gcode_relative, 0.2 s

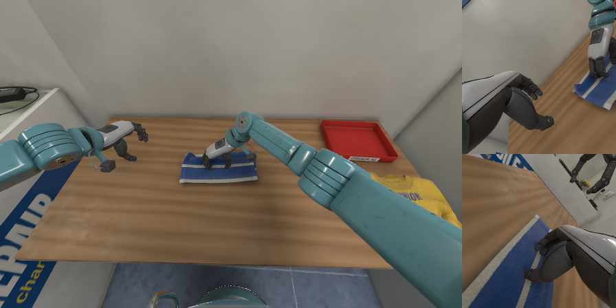R 548 48 19, 4 0 -100, -3 100 0, 46, tips 15 16 124, 21 77 125, 4 77 125. L 512 280 163, 25 -7 -97, -94 24 -26, 52, tips 15 -13 124, 21 -80 126, 4 -81 125. Base. Head 0 50. Camera 137 0 580, 64 0 -77, 0 -100 0

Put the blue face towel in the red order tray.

T1 G91 G1 X0.0 Y0.0 Z0.0 A0.0 B0.0 C0.0 S38.8
T1 M100 (thumb) 0.1 4.9 0.1
T1 M100 (index) 0.8 -4.8 -0.1
T1 M100 (middle) 0.0 -5.3 -0.3
T2 G91 G1 X0.0 Y0.0 Z0.0 A0.0 B0.0 C0.0 S52.2
